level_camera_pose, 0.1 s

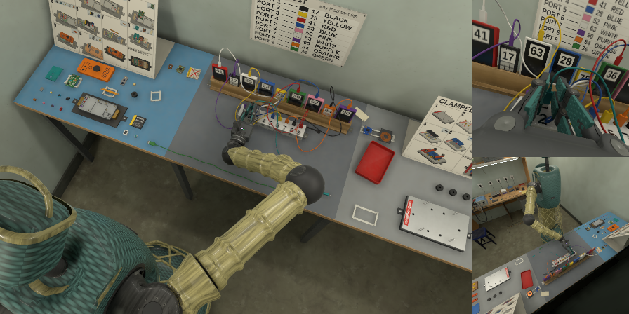R 74 1358 779, 36 0 93, 93 0 -36, 15. Base. Camera 2242, 0 93 38, 100 0 0
R518839445536500593593500464015 B500500500

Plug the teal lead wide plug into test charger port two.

R519841444536500593593500464000
